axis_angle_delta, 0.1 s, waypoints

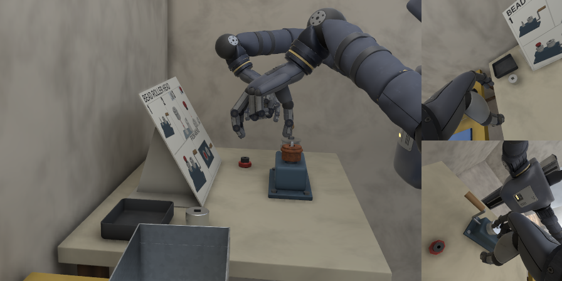R 484 -159 968, 1 21 -98, -100 3 0, 42, tips 15 9 124, 15 89 126, 6 44 74, -10 40 66, -22 40 59. L 472 299 1022, 0 0 -100, -99 -15 0, 72, tips 15 -3 124, 24 -90 125, 6 -91 125, -10 -40 66, -21 -39 59. Camera 465 1237 1215, 11 -97 -22, -99 -12 2

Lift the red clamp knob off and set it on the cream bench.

right position: 1.2 -1.8 -0.8; rotation: 0.57 -0.06 -0.82 8.5; gripper: 3.7; thumb: 0.0 0.5 0.0; index: 0.0 -0.3 0.0; middle: 0.0 0.0 0.1; ring: 0.0 0.0 -0.1; little: 0.0 0.0 0.0
left position: 0.0 0.0 0.0; rotation: -0.70 0.23 0.68 0.3; gripper: 7.3; thumb: 0.0 0.0 0.0; index: 0.0 0.0 0.0; middle: 0.0 -0.1 0.0; ring: 0.0 0.0 0.0; little: 0.0 0.0 0.0
